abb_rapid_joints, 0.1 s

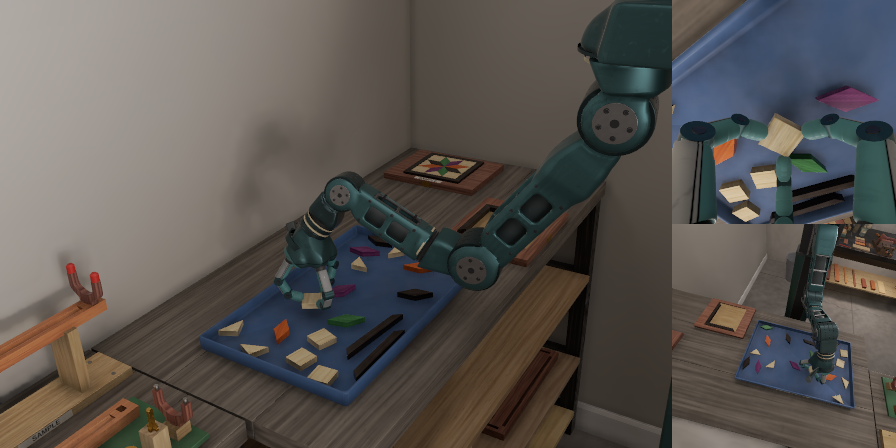R joints -11 30 89 13 -81 162, 580 119 34, 0 0 -100, -86 -51 0, 43, tips 0 -28 137, 26 15 137, -26 15 137. Torso joints 664. Base. Camera -191 1090 791, 53 -73 -43, -82 -57 -5
MoveAbsJ [-10.7,29.8,89.0,12.8,-80.7,162.2], vmax, fine, tool0;
g_MoveTo 42.6;
Set_thumb [0.0,-28.4,136.6];
Set_index [26.3,15.2,136.8];
Set_middle [-26.0,15.0,136.8];
Set_torso [663.7];
Set_base [0.0,0.0,0.0];

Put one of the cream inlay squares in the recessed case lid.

MoveAbsJ [-5.9,31.4,88.0,14.2,-82.1,160.0], vmax, fine, tool0;
g_MoveTo 27.8;
Set_thumb [0.0,-26.4,135.7];
Set_index [23.1,13.1,135.1];
Set_middle [-23.0,13.0,135.2];
